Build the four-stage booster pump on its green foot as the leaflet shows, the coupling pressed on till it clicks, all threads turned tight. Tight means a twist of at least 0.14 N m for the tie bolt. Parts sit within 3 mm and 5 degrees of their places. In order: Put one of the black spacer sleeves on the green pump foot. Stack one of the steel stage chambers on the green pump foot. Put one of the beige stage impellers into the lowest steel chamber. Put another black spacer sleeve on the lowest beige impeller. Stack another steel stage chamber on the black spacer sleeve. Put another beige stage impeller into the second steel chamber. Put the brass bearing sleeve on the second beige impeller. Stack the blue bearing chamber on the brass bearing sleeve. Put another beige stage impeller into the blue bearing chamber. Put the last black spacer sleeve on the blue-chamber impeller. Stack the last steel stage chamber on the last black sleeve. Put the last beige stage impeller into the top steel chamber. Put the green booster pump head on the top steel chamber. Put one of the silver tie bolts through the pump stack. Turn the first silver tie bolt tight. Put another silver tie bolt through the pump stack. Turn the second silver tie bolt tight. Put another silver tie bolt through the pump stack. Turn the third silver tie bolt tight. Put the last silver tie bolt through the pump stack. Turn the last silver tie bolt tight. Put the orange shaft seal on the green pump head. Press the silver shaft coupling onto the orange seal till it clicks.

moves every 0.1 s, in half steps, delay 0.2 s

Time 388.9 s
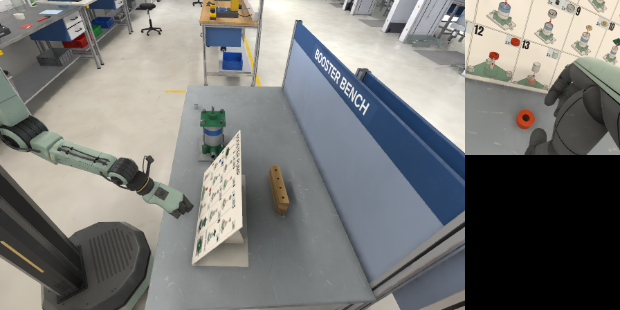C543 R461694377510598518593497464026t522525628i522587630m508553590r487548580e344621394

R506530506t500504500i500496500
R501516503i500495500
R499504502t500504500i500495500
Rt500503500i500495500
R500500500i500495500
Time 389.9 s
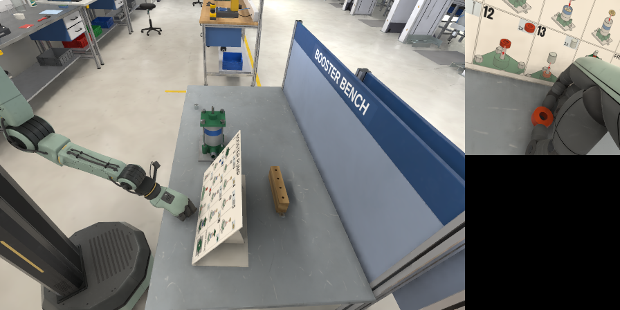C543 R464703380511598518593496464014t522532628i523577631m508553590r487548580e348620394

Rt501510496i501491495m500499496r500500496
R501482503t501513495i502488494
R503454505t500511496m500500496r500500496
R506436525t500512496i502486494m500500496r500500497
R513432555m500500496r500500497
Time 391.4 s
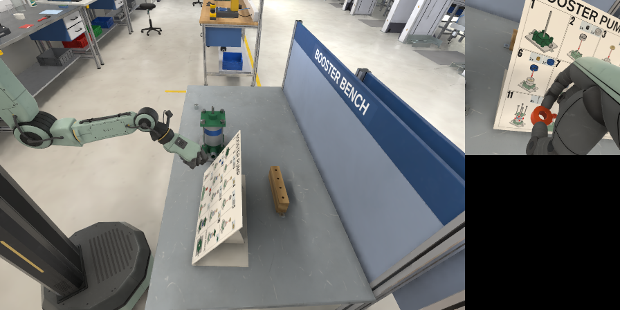C543 R473668419511598518593496463011t523534629i525576631m508553577r487550568e353620399

R524442586
R522442584
R522442584
R524442584
R524442584
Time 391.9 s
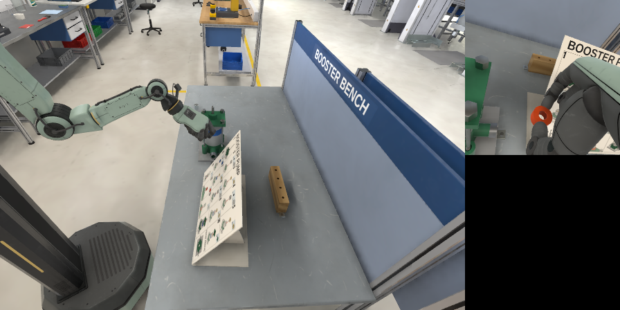C543 R479652442511598518593496463012t523535629i525576631m508554576r487552568e365616407

R524442584
R522448584
R522458584
R518480565
R512504540
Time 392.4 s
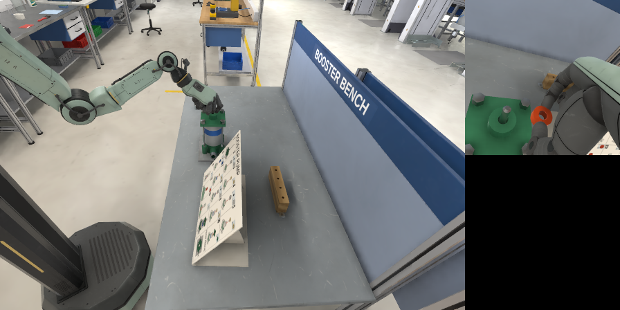C543 R485637466511598518593496464012t523535629i525576631m508554576r487552568e379609420

R504514518
hold
R499500497502500501500
hold
Ri502485492
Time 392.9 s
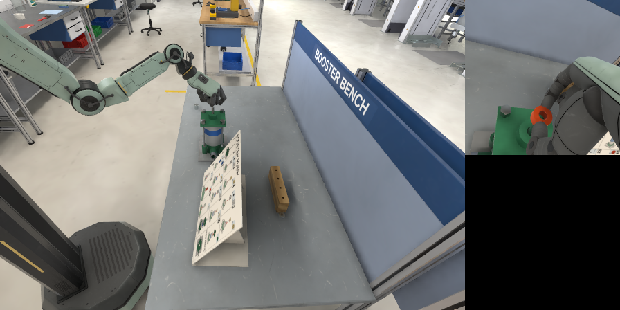C543 R488636476511598518593496464012t523535629i525576631m508554576r487552568e383605427

R501506498t502520490i504478487r500499500
R499512496t502525487i504475484
R499518496t503526487i506473484
R501520498
R500520500r500501500
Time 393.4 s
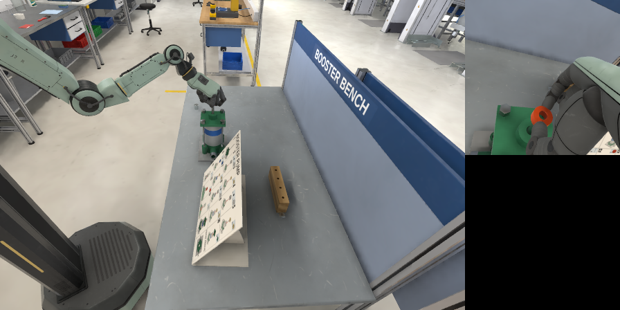C543 R488637476510598518593497464012t523534629i523576631m508554576r487551568e383605426

R500522500
R498528499
R498532499
R499536502
R499544502
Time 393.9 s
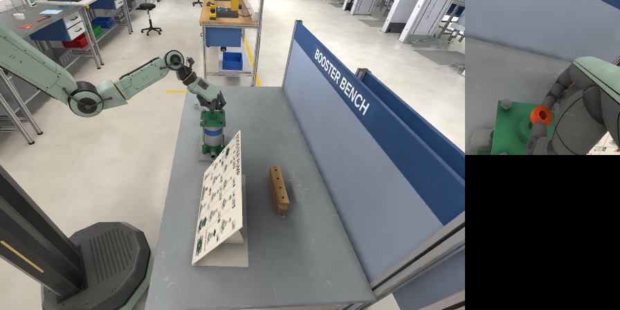C543 R488641476511598519593496464011t524534629i523575631m508554576r487552568e382606425

R499550502
R500550500
R499542502
R499536502
R500528500
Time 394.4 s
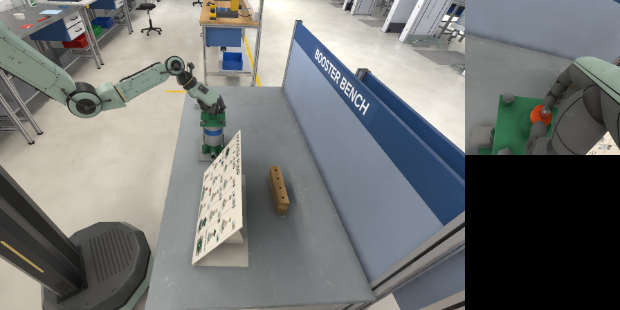C543 R488647476511598519593496464012t525534629i524575631m508554576r487552568e381607425

R500528500
hold
hold
R499526502t500518492i504482491
R499522502t500504498i501495498
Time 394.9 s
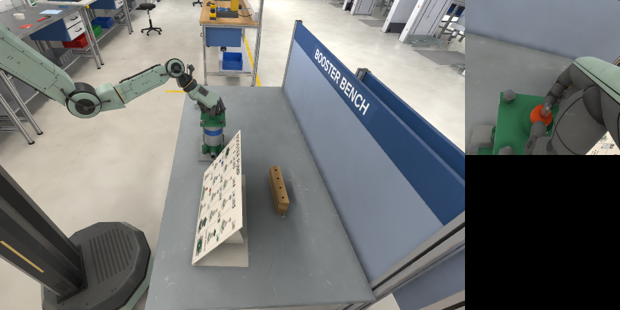C543 R488648476512597519593496464012t525534628i524575631m508554576r487552568e381607425

R499518502t500499500i499500500
R501512503497500501500i499501500
R500506500t499498501i499500501
R500500500t500498501i500501501
R499492502501498504500t500495501i499503500
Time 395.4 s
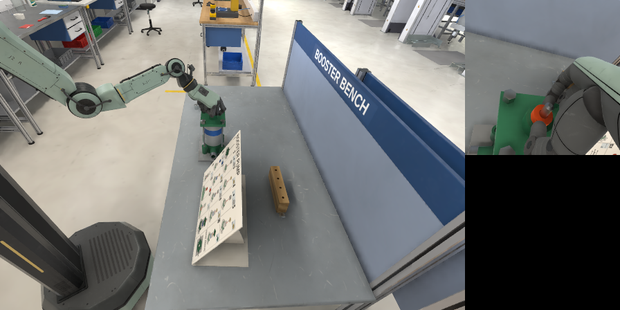C543 R488649476511598519593497464013t525534628i524577631m508554576r487552568e381607425

R499482504503498509500t499491501i499510499m500499505r500498504
R501474504504498512500t498491500i498512498m500500507r500497507
R501476504504496512500t498496500i499508500m500500507r500497508
R501486503503498509500t498501500i500502500m500500507r500499507
Rt499502500m500499506r500499505
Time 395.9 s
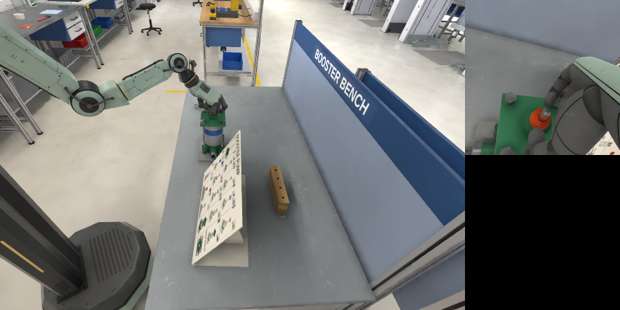C543 R488644476504598521594504465028t524524629i522588630m508554582r487549573e384605425

Ri500498500m500499505
Ri500499500r500500502
Rt500502500i500499500
Rt500505500i501496500
Rt500509500i501492500
Rt500511500i501490500
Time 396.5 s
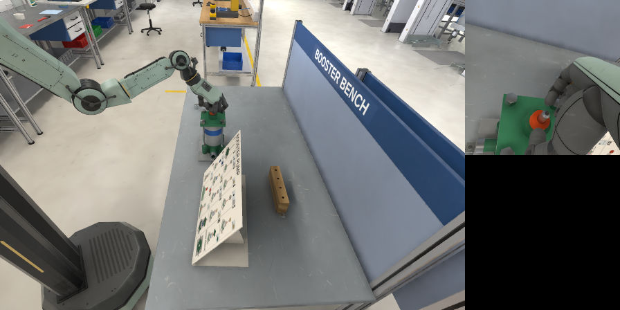C543 R488643477501598522594507466025t522526629i522587630m508553589r487548579e386604426

Ri501489500
Rt500506500i501495500
Rt500504500i501496500
Rt500499498i501494498m500500499r500500499
Rt500494499i500499500m500500501r500499500
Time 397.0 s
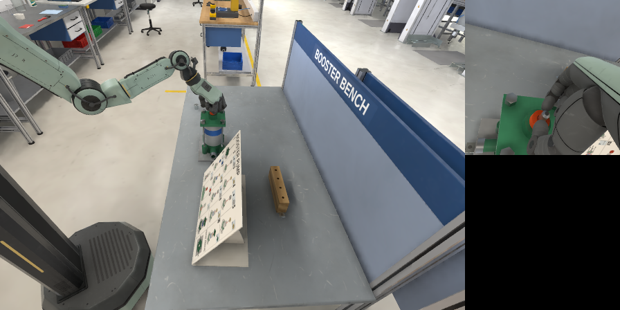C543 R488643477501598522594507466007t523538629i524574631m508553589r487549580e386604426

Rt500498500i499500500
Rt500502501m500500501r500500501
hold
Rt500503499i501497499r500501500
Rt501510495i502489495m500500496r500500497
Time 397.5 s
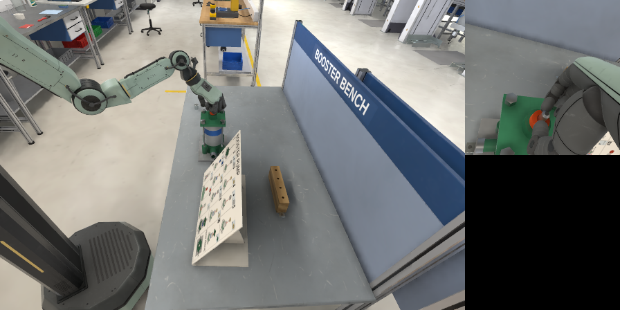C543 R488643477501598522594507466007t523537629i524572630m508553590r487548580e386604426

Rt500502499i500499500m500500499r500500499
R500504500t499499501i499502501m500500501r500500501
R497510501t499498502i499504502m500500502
R497516501r500500501
R500516500i500501500
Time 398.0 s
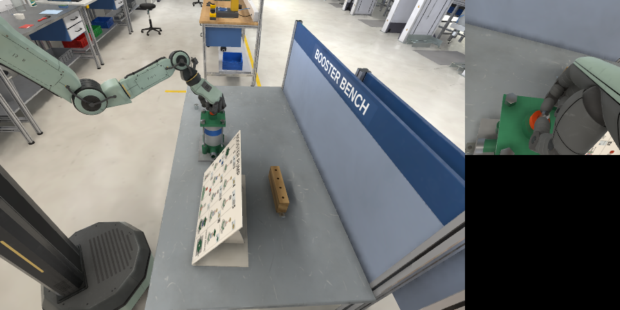C543 R488644477501598522594507466002t523541628i524571630m508553588r487548579e386604426

R500518500
R500524500
R499528502
R499530502
R499530502t500503500i500499501m500500499r500500498
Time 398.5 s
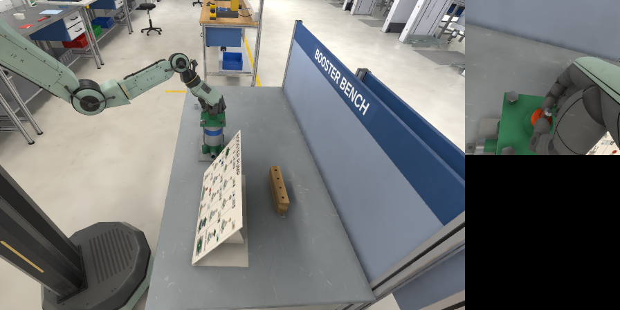C543 R488646477502597522594506466003t522540628i524572629m508553589r487548580e385604426

Rt501506498i501495499m500500496r500500496
Rt501510497i501492498
R497528501m500500496r500500496
Rt501506498i501495499r500500498
R497524501t500502500i500498500m500500501r500500501
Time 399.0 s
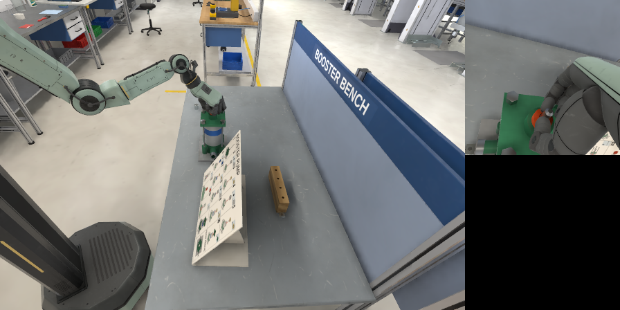C543 R488646477502597522594506465000t523542626i525569627m508553586r487549577e385604426

R497520501t500499500i500501500
R497514501m500500502
R497510501t500498501i500502501
R497504501t500498501
R498494499t500498501
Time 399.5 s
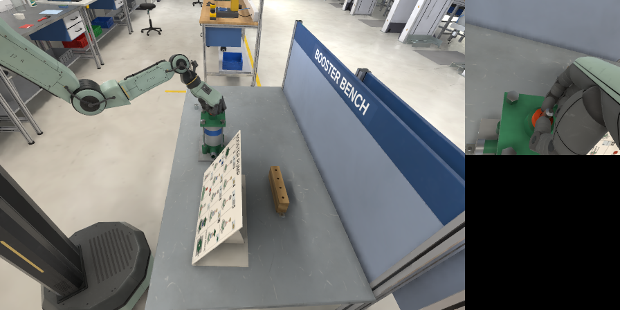C543 R488646477502598522594506466001t523542625i525570626m508553586r487549577e385604426

R497468497500500500500t500494501i499505501
R493440496499500496500t500490503i498511502m500500502r500500502
R477432499496498492500t500489503i498513502
R458444505495496490500t500491502i498510502m500500502r500500502
R443484525496490492500t500495500
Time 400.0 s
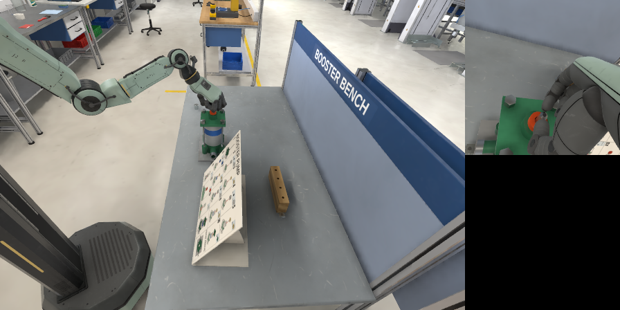C543 R487640476503598522594505465010t522535627i524576628m508553587r487549577e385604426

R432528547497486497500m500500501r500500501
R428550556498484499500
R428550556499484502500i500501500
R428548556499484502500
R428548556500484500500
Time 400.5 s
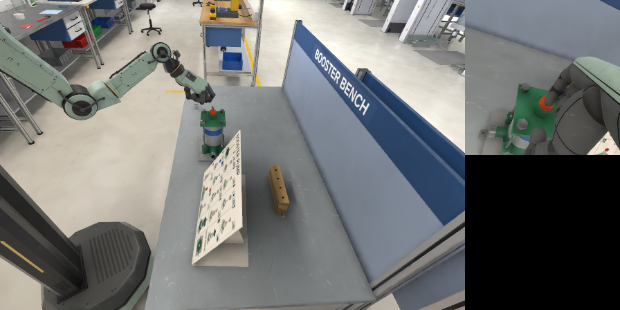C543 R472638484506598519597499475024t522527629i522586630m508553589r487548579e374610425

R429548554500484500500
R429546554500484500500
R429548554500484500500
R429548554500484500500
R429548554500484500500
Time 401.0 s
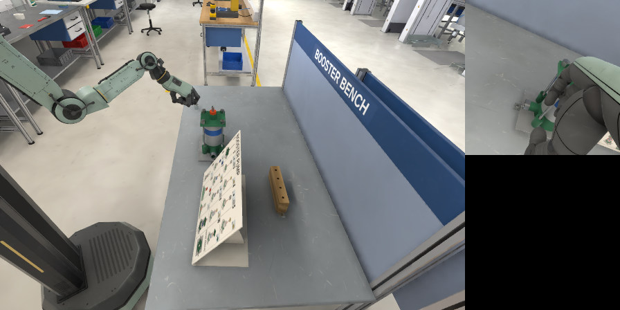C543 R451651499504598519599498489024t522527629i522587630m508553589r487549579e363614424

R431546555500484500500
R429546554500484500500
R428546556500486500500
R429548554500486500500
R431546555501484498500
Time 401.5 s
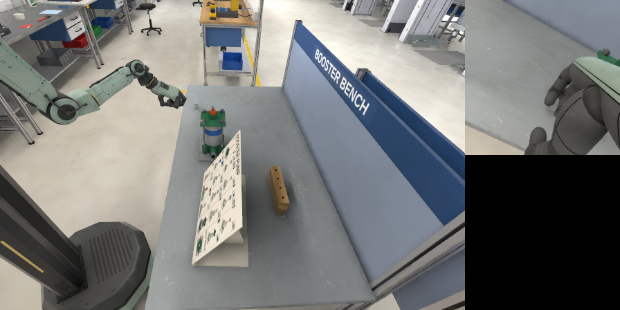C543 R434663512502598518600498503024t522527629i522587630m508553589r487549579e355615424

R429546554500484500500
R431544555500484500500
R440540547500486500500
R452532537502490501500
R475516519502494501500
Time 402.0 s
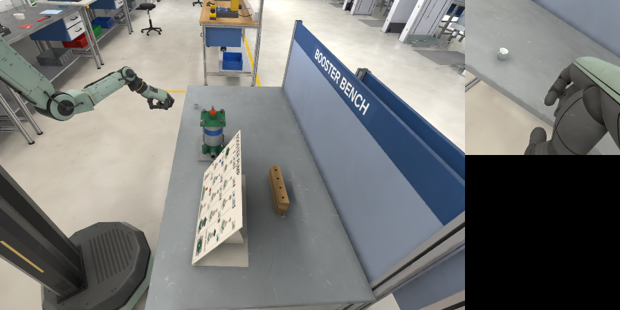C543 R412677529500599517598496519024t522527629i522587630m508553589r487549579e351614429

hold
hold
R501500498
R500500500
hold
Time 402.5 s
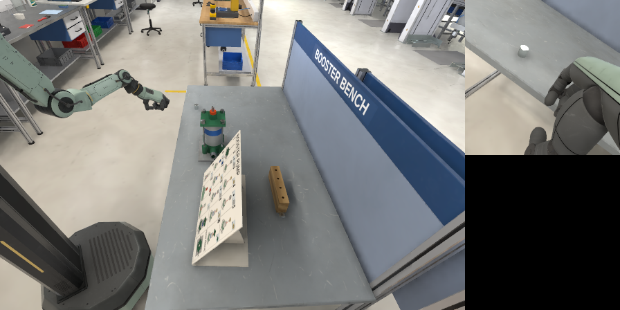C543 R405682533499598518597496524024t522527629i522587630m508553589r487549579e350614431

B503500500
B511500500
B522500500
B533500501
B542500501
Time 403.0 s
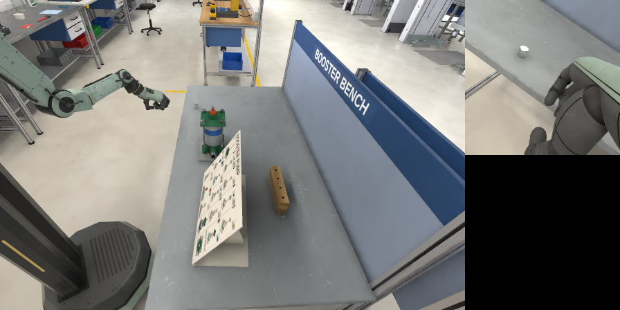C543 R406681534499598518597496524024t522527629i522587630m508553589r487549579e351614432

B549500501
B554500501
B557500501
B556500501
B553500501
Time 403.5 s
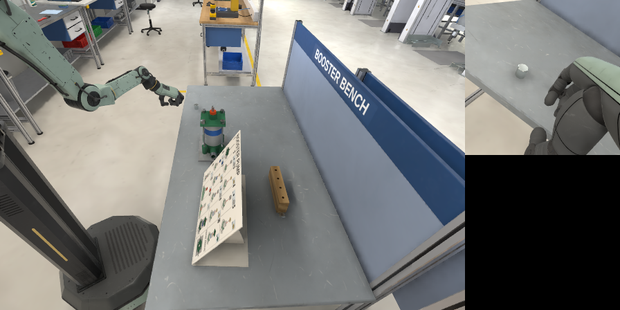C543 R426682548499598518597497524024t522527629i522587630m508553589r487549579e371614445

B548500501
B540500501
B531500501
B520500501
B509500500
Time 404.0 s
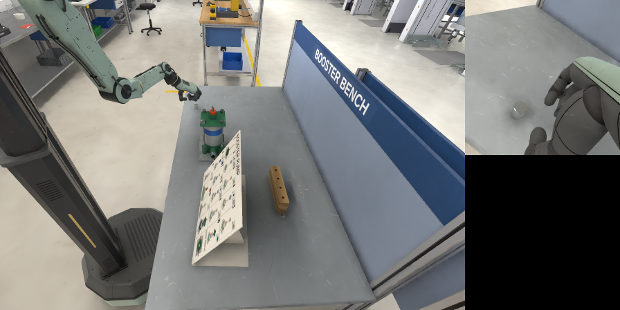C543 R449682564499598518597497524024t522527629i522587630m508553589r487549579e394614461

hold
hold
hold
hold
hold
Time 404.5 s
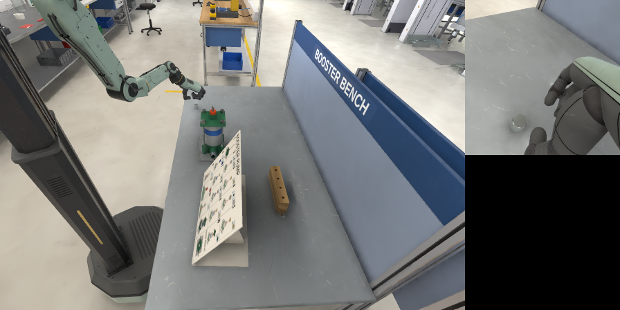C543 R452682566499598518597497524024t522527629i522587630m508553589r487549579e398614464

R506518502
R508532503
R504540506
R499538508
R498524506
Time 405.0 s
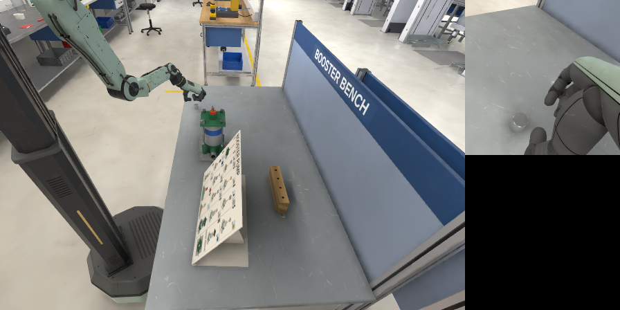C543 R454685567499598518597497524024t522527629i522587630m508553589r487549579e399613465

hold
hold
hold
R502520511
R506540525
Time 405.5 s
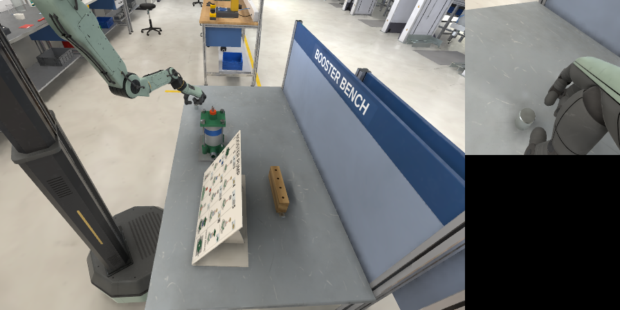C543 R453691568499598518597497524024t522527629i522587630m508553589r487549579e400612468

R504544525
R503538516t500502500i500499500
R502524507500502500500t500505500i501496500
R500510500
R499504497500500500500i501496500
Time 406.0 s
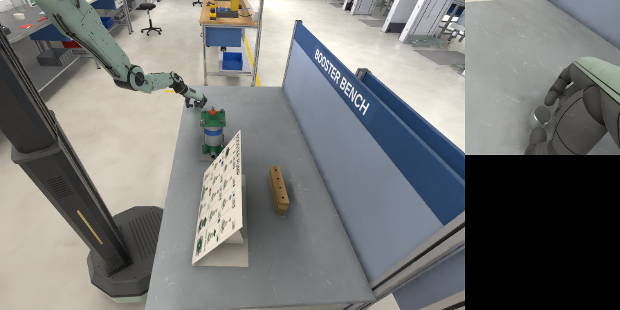C543 R454700572499598517597497524024t522527629i522586630m508553589r487549579e402607477

Ri500496501
Rt500501500i500496501
Rt500502500i500496500
Rt500503500i501495500
Rt500503500i501495500
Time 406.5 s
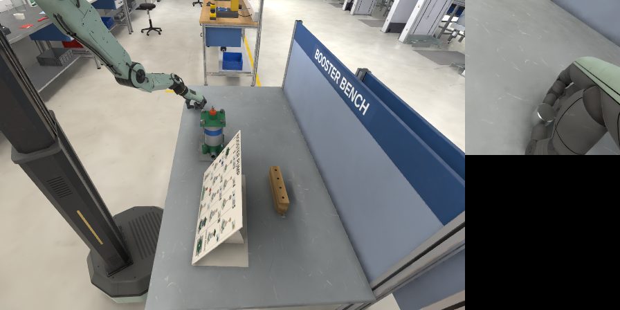C543 R454701572499598518597497524016t522532629i523580631m508553589r487549579e403606479

Rt500499500i500499500
Rt500505498i500494497m500500499r500500499
R500500500t501513494i502488493m500500496r500500496
Rt502518492i503484491
R501484498m500500496r500500496
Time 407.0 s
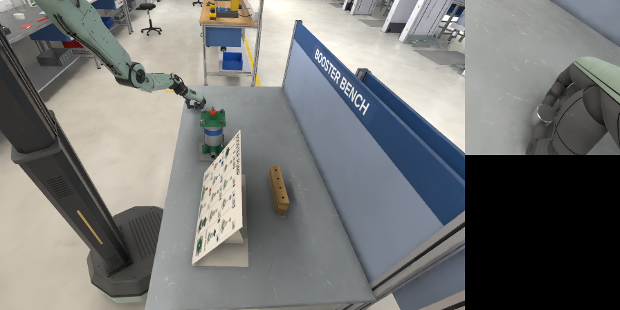C543 R454701572499598518597497524013t522533629i523577631m508553589r487549579e403606479

R501458496t502518493i503483492m500500496r500500497
R506444483m500500496r500500497
R512442464m500500496r500501497
R515448448m500500496r500501497
R521448437
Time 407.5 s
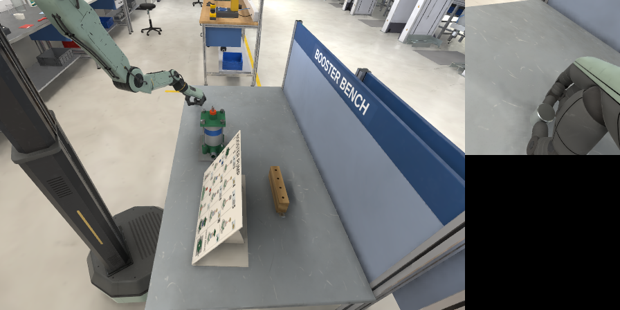C543 R454695572499598518597497524010t523535629i524576630m508553583r487549574e401610473

R525448426m500500497r500501497
R527446419
R529444415m500501498r500501498
R529442415
R529444415t502517492m500501499r500501499
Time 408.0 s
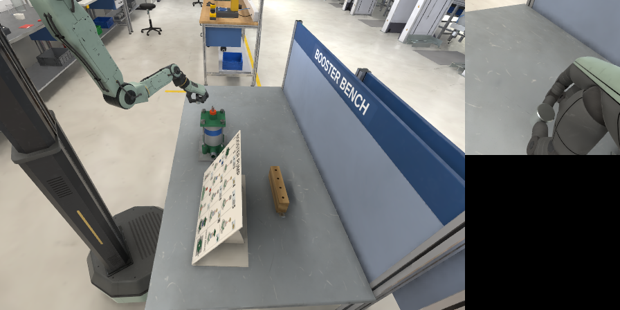C543 R460680555499598518597497524010t523535629i523576630m508553578r487550570e398617453

R529444413
R529444413
R529444415
R531444415
R531442413
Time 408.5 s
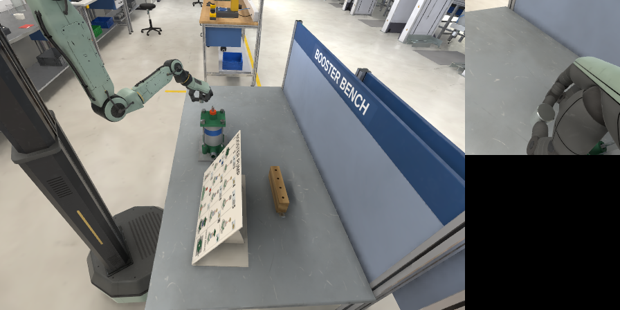C543 R469663529499598518597497524011t523535629i523576630m508554576r486551568e393620437

R529442413
R529444415
R531444415
R531444413
R531442413
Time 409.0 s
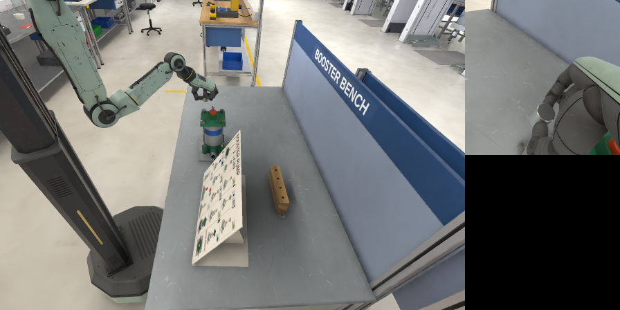C543 R477649508499598518597497524011t523535629i523576630m508554576r486551568e389621430

R531448413
R529456413
R524478430
R517504457
R509514480
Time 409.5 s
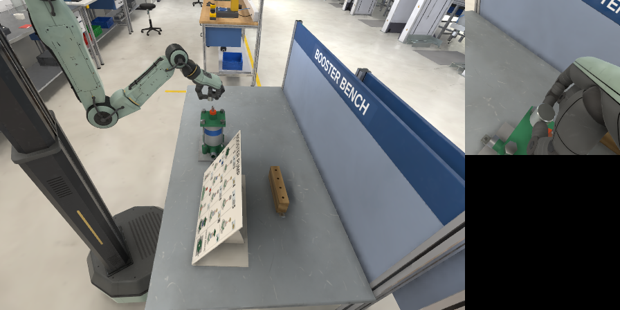C543 R486633482499598518597496524011t523535629i523576630m508554576r486551568e390621430

hold
hold
R500502500
R501506498t503523488i505477487
R501514498t503525487i505476486
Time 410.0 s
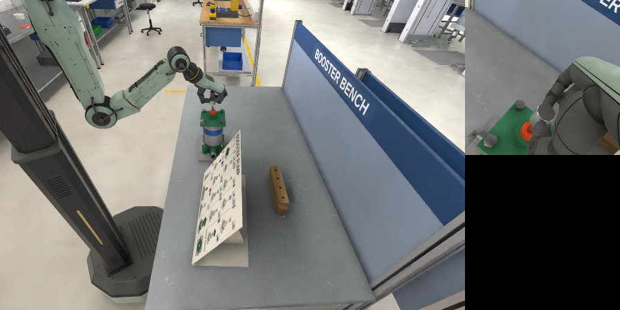C543 R488634476499598518597497524011t523535629i523576630m508554576r486551568e390621429

R500518500t503526486i505475485
R500520500
R500522500
R500522500
R500526500
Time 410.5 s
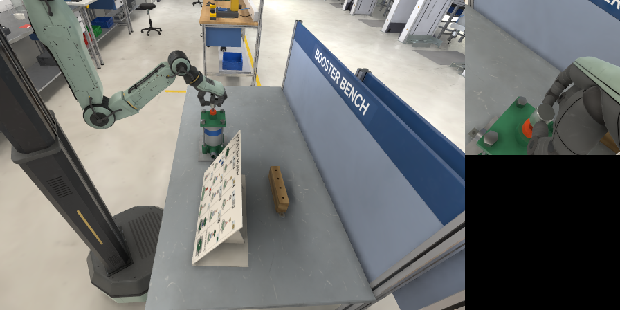C543 R488638476499598517597497524010t522535629i525576631m508554576r486551568e388621429

R500532500
R500530500
R499534502
hold
hold
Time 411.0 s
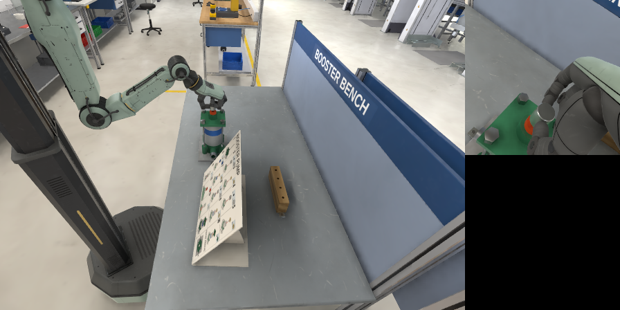C543 R488641476500598518597496524011t522535628i525576630m508554576r486551568e386621428

R499518502
R499510502
R499502502
R499494502
R499494502
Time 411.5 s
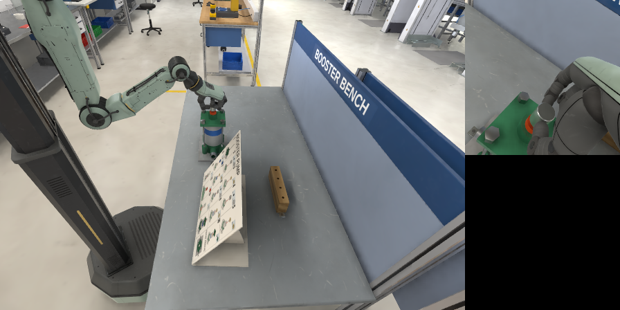C543 R488642476500598518597496524011t522535628i525576630m508554576r486551568e386621428

hold
hold
R499496502500492500500t502514494i502486494
R499494502500488500500t500500499i500499500
R499494502501490498500t500499500i500501500
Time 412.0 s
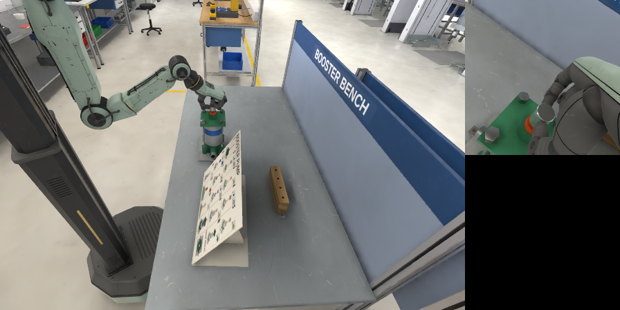C543 R488641476499598517597497524010t522536629i525576631m508554576r486551568e386621428

Rt500499500
R500498500500500500500t500499499i500500499
Rt500499499i500500499
Rt500495500i499505499m500500501r500500501
R500498500t500497500i499503499m500499504r500499503
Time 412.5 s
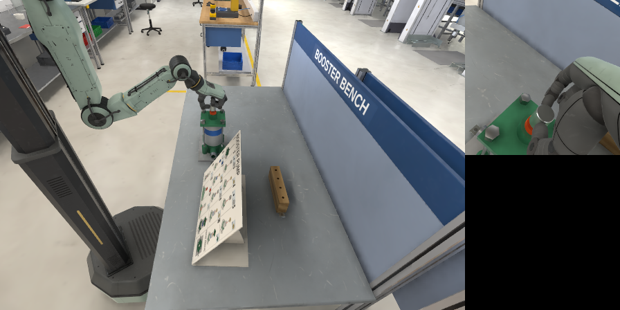C543 R488641476498598518595496529014t522533629i525578631m508554576r486551568e387621428

R498486499t500495500i499505500m500499506r500498505
R497472501t500495500i499506500m500500507r500499506
R493460515t500492502i499509500m500500507r500499506
R487456532i498507501m500499506r500499506
R478460552m500499505r500499505
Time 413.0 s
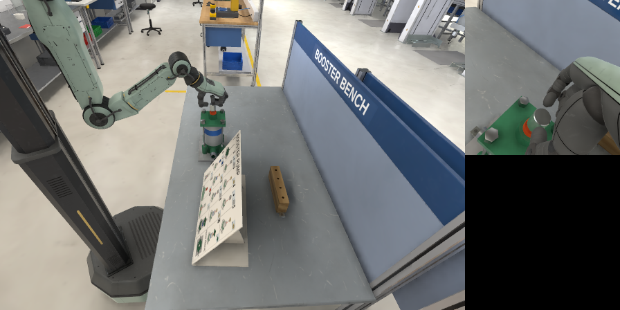C543 R488636477498598518596496529024t522526629i523585631m508553583r487550573e388621429

R471468566t500499500
R467472573
R468472571
R471476562
R478480547
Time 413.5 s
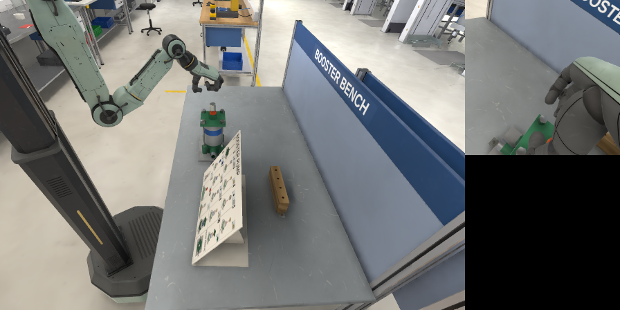C543 R480627493499599517596496529031t522522630i522590632m508552589r487549579e393621432

R489490526
hold
R500500500
hold
hold
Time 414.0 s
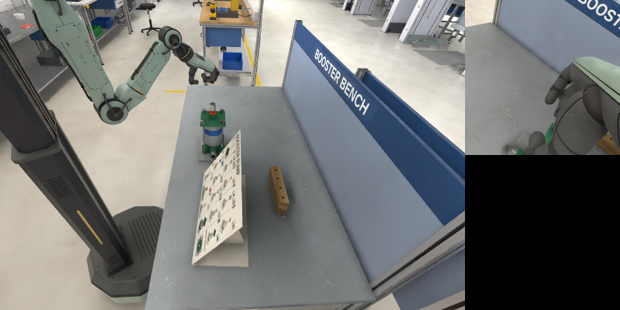C543 R476623501498599517596496529031t522522630i522590632m508552589r487549579e396620435

hold
hold
hold
hold
hold
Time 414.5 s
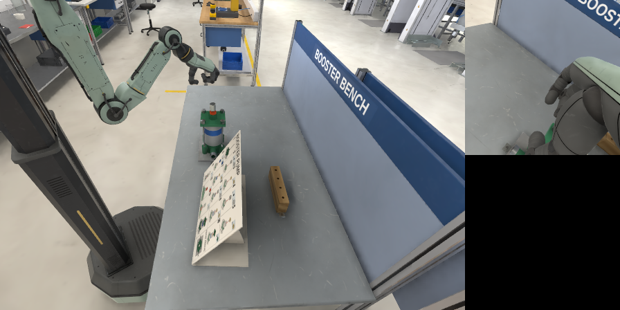C543 R476623501498598517596496529031t522522630i522590632m508552589r487549579e396620435

hold
hold
hold
hold
hold
